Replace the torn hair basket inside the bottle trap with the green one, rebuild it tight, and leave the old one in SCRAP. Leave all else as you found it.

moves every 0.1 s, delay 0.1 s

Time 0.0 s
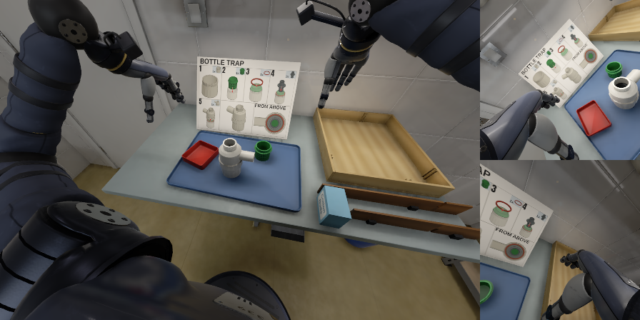C548 R562552357500600500547500588096t515488623i521606624m504606625r487607622l472604602e598527273 L452560353500600500453500412096t515512623i521394624m504394625r487393622l472396602e388566307

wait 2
Li501500500r500511501l500502501
Li502500500m501500500r500542494l502524507
Lm502500500r502564467l506554496
Li502500500r503553448l507562468
Lr502525453l504539454
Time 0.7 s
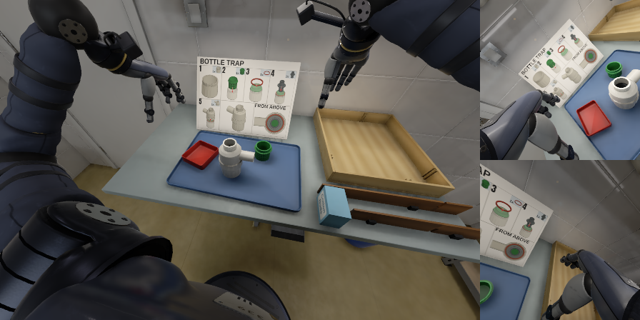C548 R562552357500600500547500588096t515488623i521606624m504606625r487607622l472604602e598527273 L452560353500600500453500412096t515512623i523395624m505394625r488448604l476435606e388566307

Lr501504475l501512464
Ll501500483
Lr500499497l501500495
Ll501500497
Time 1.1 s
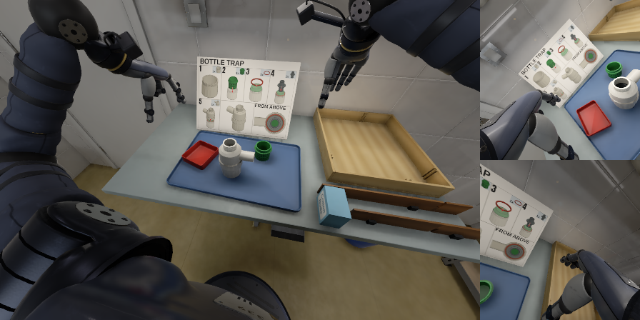C548 R562552357500600500547500588096t515488623i521606624m504606625r487607622l472604602e598527273 L452560353500600500453500412096t515512623i524395624m506394625r490460568l478461562e388566307

Ri501500500r500489501l500498501 Lr500500499
Ri502500500m501500500r500458494l502476507 Ll500500499
Rm502500500r502436467l506446496
Rm502500500r503448447l507438468
